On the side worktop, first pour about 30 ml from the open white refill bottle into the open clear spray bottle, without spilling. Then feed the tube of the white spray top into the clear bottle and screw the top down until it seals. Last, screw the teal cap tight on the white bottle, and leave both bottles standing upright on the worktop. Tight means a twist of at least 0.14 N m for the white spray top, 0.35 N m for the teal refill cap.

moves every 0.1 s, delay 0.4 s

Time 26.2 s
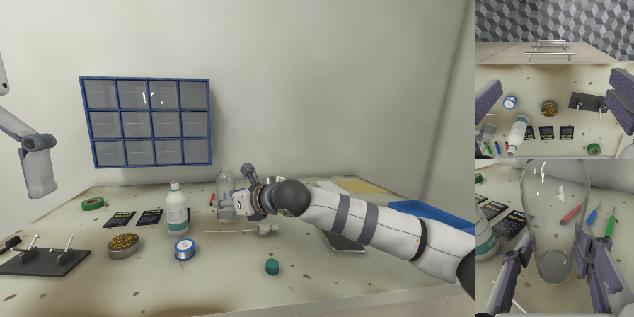C513 R492561374442537573578500562049e582549296 L436519290500600500401500487120e402494242

L504507508500496492500
L506510511500495488500
L507512513500493485500
L508513515500492483500
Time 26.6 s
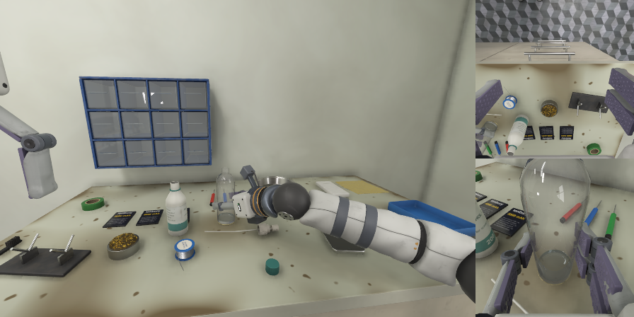C513 R492561374442538573578500562049e581549297 L437519291501600500401501487120e402494242

R501498499 L509513516500492482500
R507495492 L510513516500492483500
R514490484 L511513516499491483500
R520485476500499501500 L511512515499491483500
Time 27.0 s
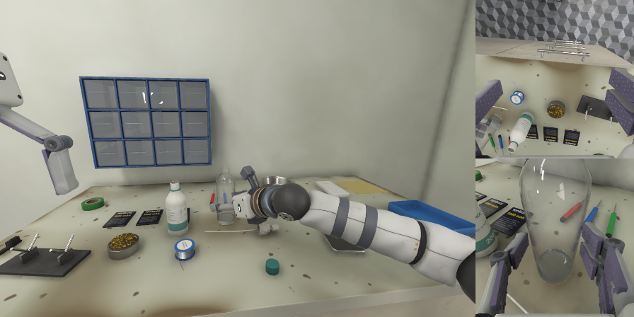C513 R492561374442538573578500562089e582549296 L439524296520598501404519478120e398499243

R525481473500498501500 L510511515499491483500e487520502
R529474475501494501500 L511511515499491483500
R531469478502491502500 L511511515498491483500
R532464481503489503500 L511509515498490483500
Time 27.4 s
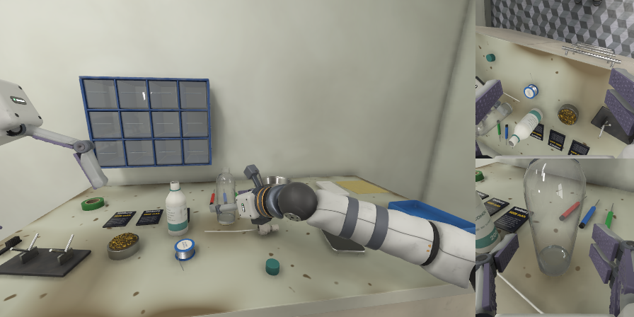C513 R496558369442537573578500562089e589547293 L444529303543590503416542466120e393506244

R532465484503488504500e527491475 L511509515498490483500
R530466486503488504500e522496478 L510509515498490483500
R527468487503490503500e517498482 L510509515498490484500
R521475489502492503500 L510508515497489484500
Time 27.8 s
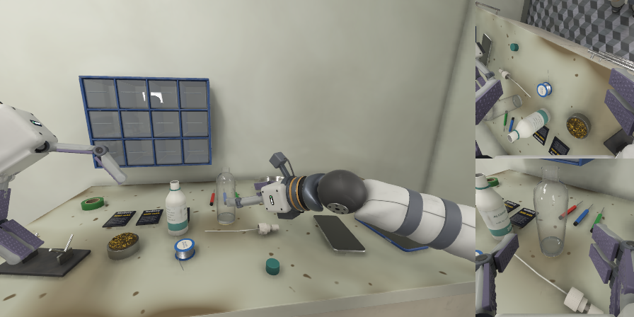C513 R509547359435534568573500569089e603542283 L449534309563577508434560455120e388513245

R516480492502493502500 L510506514497489484500
R509489496 L508506514497489485500
L508506514496489485500
R500499500500500501500 L507506514496488485500
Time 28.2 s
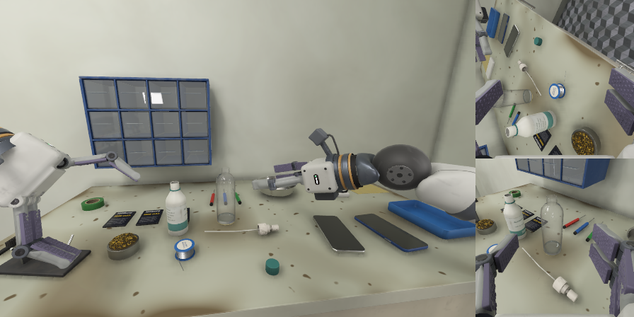C513 R521533353424528559561500579089e611541275 L453538316578560517458571444120e385520244

L507505514496488485500
L506505514496488486500
L505505514495487487500
L504505513494487487500
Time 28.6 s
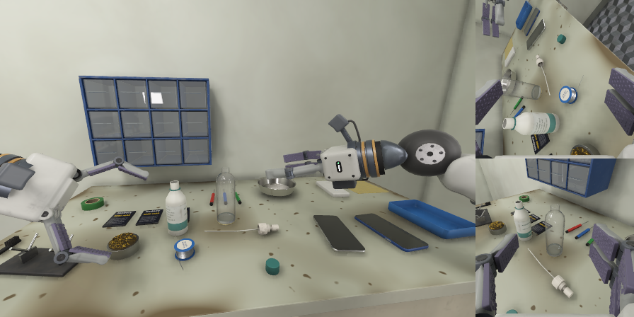C513 R524529351421526556557500582089e612541274 L457540322586542528485574435120e382526244

L503505513494487487500
L502505513494487488500
L501505513494486488500
L500505512494486489500
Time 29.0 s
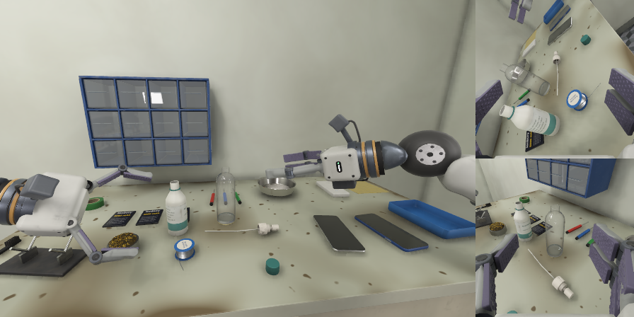C513 R524529351421526556557500582089e612541274 L459542328587527541512569429120e381530243

L499506511493486489500
L498507511492486490500
L497507510492486491500
L496507509492486491500
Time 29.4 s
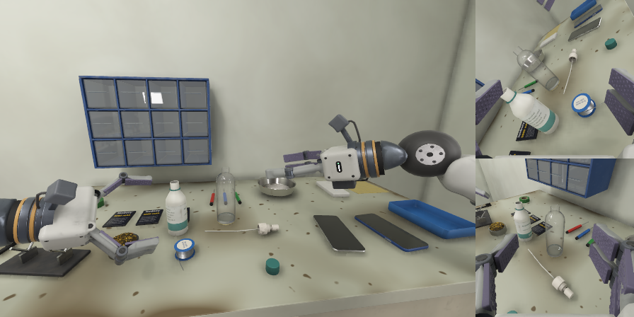C513 R524529351421526556557500582089e612541274 L460545334581516556539558428120e380533243

L496508509491485492500
L496508508490485492500
L495508506490486493500
L494508505490486493500
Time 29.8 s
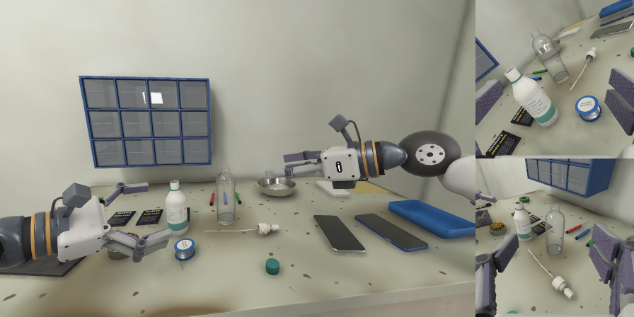C513 R524529351421526556557500582089e612541274 L459547338570512571561542433120e380534243

L495508503490486494500
L495508502489486494500
L495507501488486494500e509481506
L496505499489487495500
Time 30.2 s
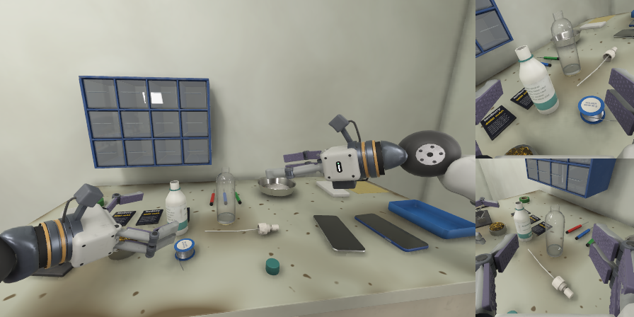C513 R524529351421526556557500582089e612541274 L457551342554516582579525443120e381531245

L497503497490488496500
L497504497491491497500
L498503498493493498500
hold
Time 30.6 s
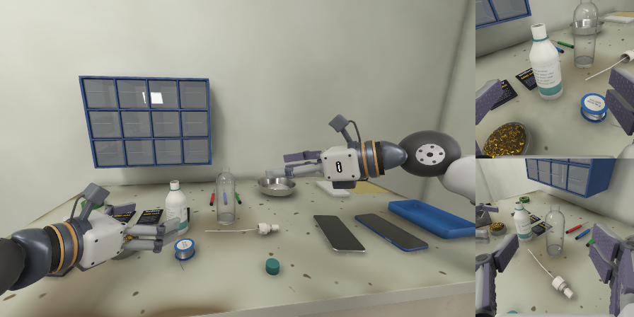C513 R524529351421526556557500582089e612541274 L455554342538525589591508459120e384524247

hold
L500499500500500500500
hold
L500500502500500500465
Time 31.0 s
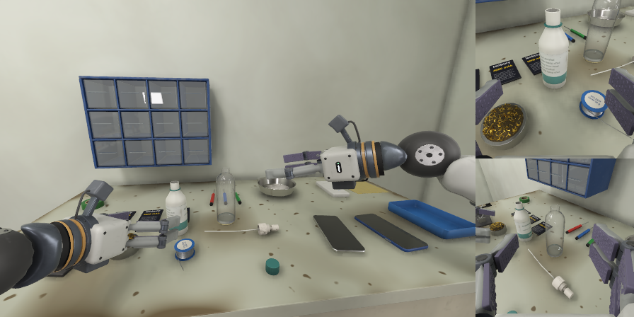C513 R524529351421526556557500582089e612541274 L454556341528534590595500470120e386520248

L502504509
L505508517
L509512525
L510513529
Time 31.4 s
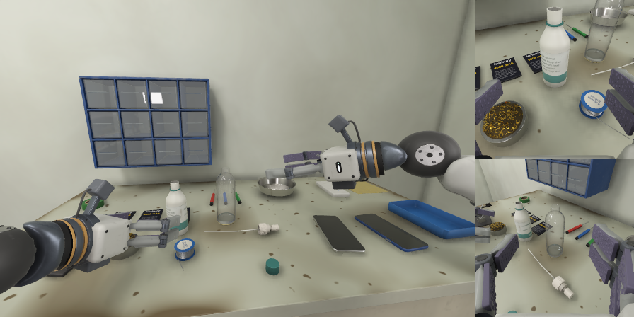C513 R524529351421526556557500582089e612541274 L454556341528534590595500470120e387520248

L510512531
L509509529
L508507524
L506504518
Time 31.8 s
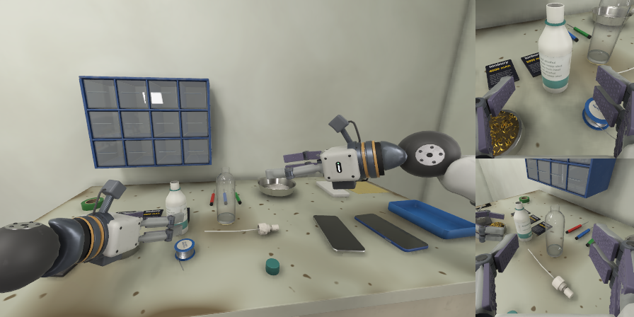C513 R524529351421526556558500582089e612541274 L456559350528535589595500470085e392521257

L503502510
hold
hold
hold
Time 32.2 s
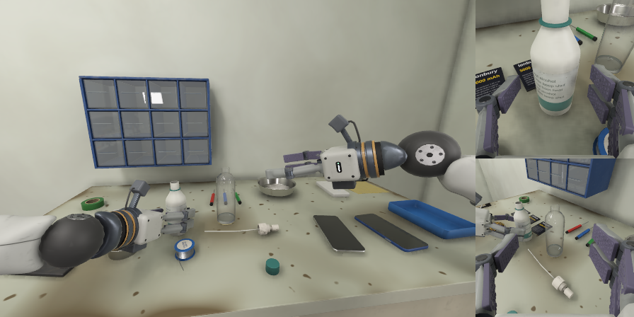C513 R524529351421526556558500582089e612541274 L460563361528535589595500470085e398523265

L500500500500500500460
hold
hold
hold
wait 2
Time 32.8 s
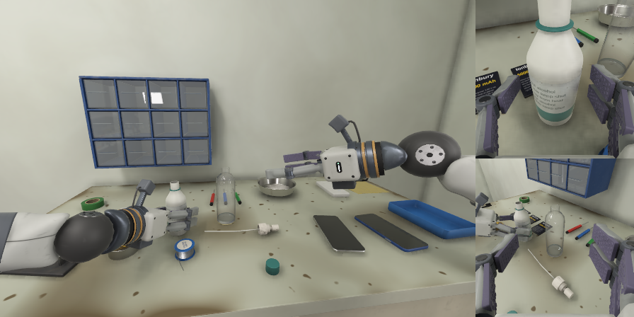C513 R524529351421526556557500582089e612541274 L460563363528534590595500470085e399524266

L500498500
L500488500
L500476501501500500495
L502468507501502502500
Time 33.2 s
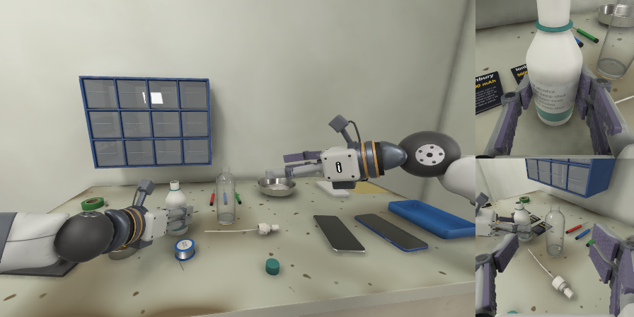C513 R524529351421526556557500582089e612541274 L460563363528534590595500470049e399524266

L505467515502504505500
L508477524504507509500
L509490530506510512500
L510498534507511512500
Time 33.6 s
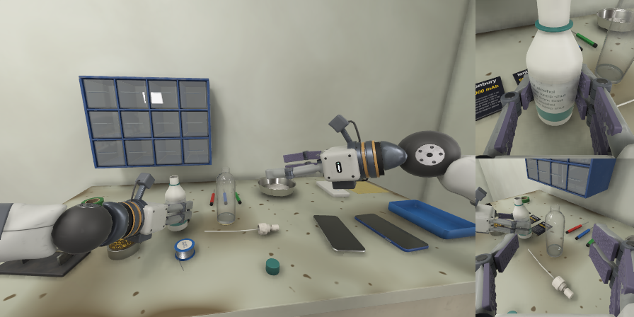C513 R524529351421526556557500582089e612541274 L460557363528534590595500470049e400517264

L510500534507510512500
L510500530507509513500
L510500524508508514500
L509499518508507514500
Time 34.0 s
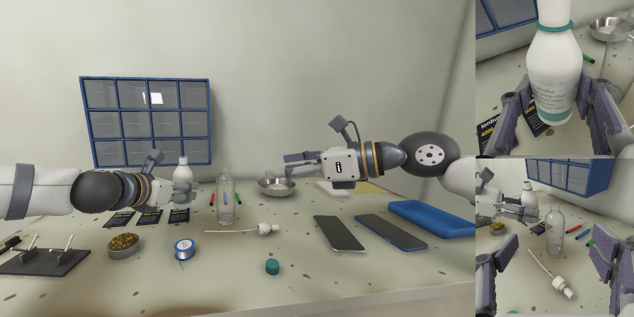C513 R524529351421526556558500582089e612541274 L464549375535533588590516459049e412512269

L508498512508505514500
L508496505509502514500
L508495500510501513500
L507495497509501513500
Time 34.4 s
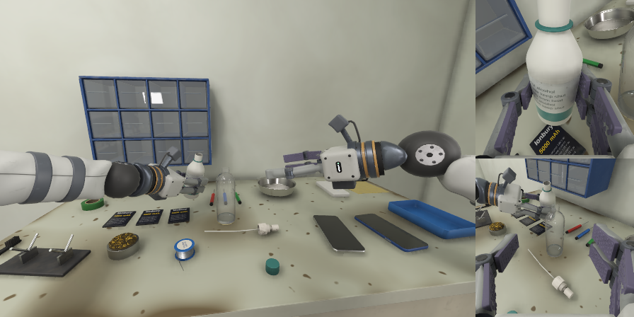C513 R524529351421526556558500582089e612541274 L468548387540531586578537450049e423514276

L506495496509500513500
L505494496509500512500
L504494497508500511500
L502495498507501509500
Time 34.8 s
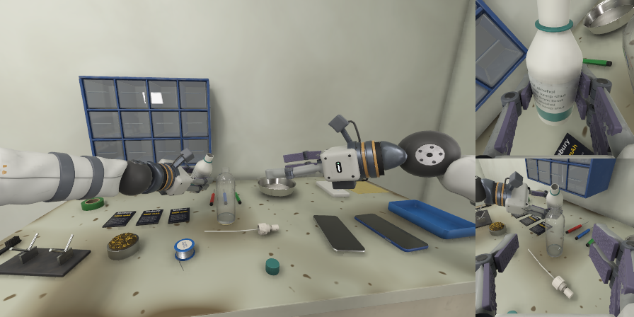C513 R524529351421526556557500582089e612541274 L472546389537528589566559454049e424515277

L503496498506501508500
L501497499505500507500
L501497499504500507500
L501498500503500504500
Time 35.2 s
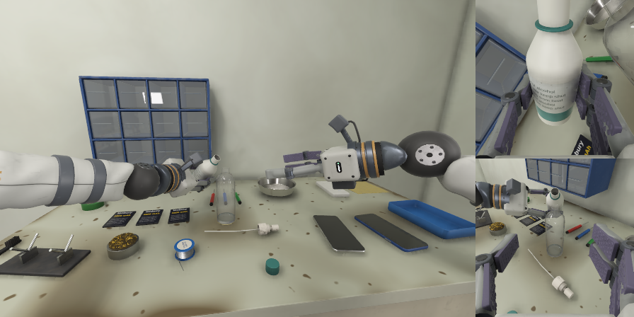C513 R524529351421526556557500582089e612541274 L474544387533523592554575462049e423515277

L501499500
hold
hold
L499498500502500503500
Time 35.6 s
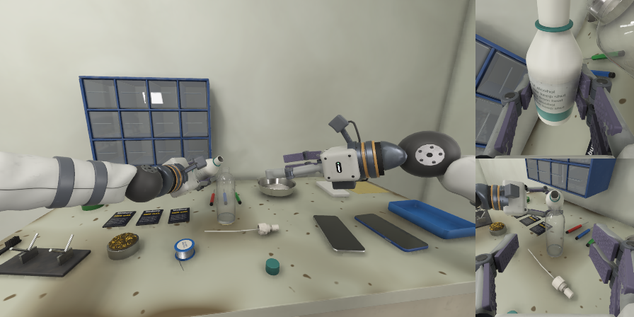C513 R524529351421526556557500582089e612541274 L474542387531519593546583467049e423514277

L498497501504500507500
L498495502506500509500
L498494502508500510500
L498493501508500511500e502498500
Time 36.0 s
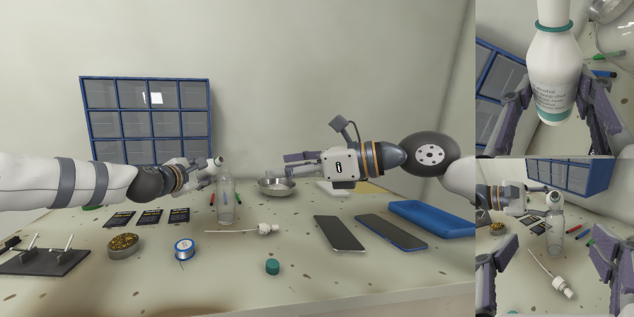C513 R524529351421526556557500582089e612541274 L474542387531519593546583468049e423515277

L498493500507500510500e505494499
L499492500507500510500e504495499
L499493501507500510500e503498500
L499489501507499509500e502498500
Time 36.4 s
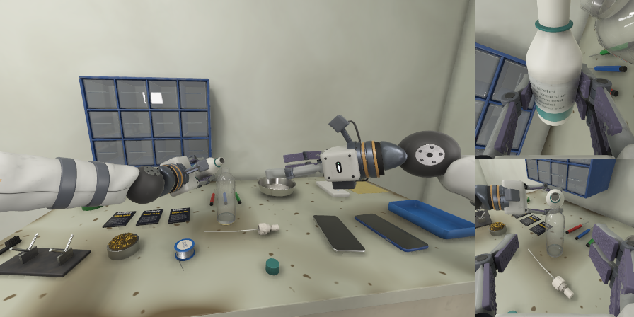C513 R524529351421526556557500582089e612541274 L473540387529514595533591477049e424514277

L500494500506500509500
L500493500506500508500
L499495501505500506500
hold
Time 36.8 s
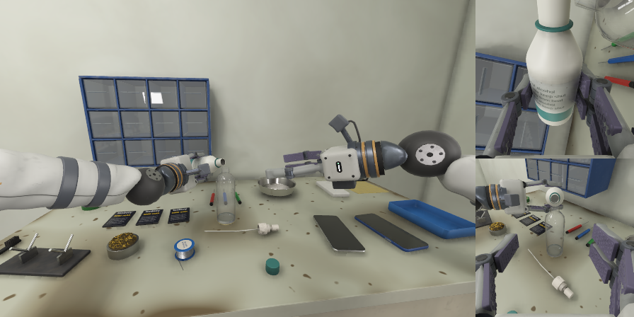C513 R524529351421526556557500582089e612541274 L473537388527508596519597487049e425513276

L500499500501500501500
hold
hold
hold
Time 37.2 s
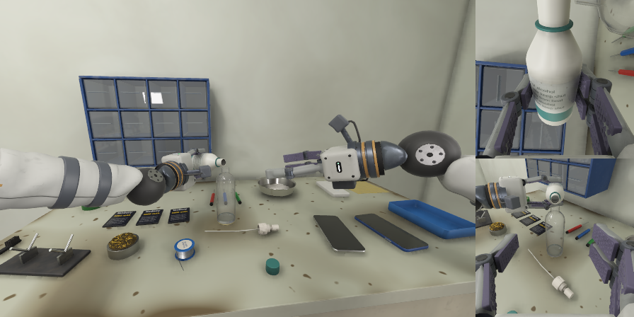C513 R524529351421526556557500582089e612541274 L473534388526503596508600495049e425513276

hold
L500497500502500503500
L500495500503500505500
L500497500502500504500
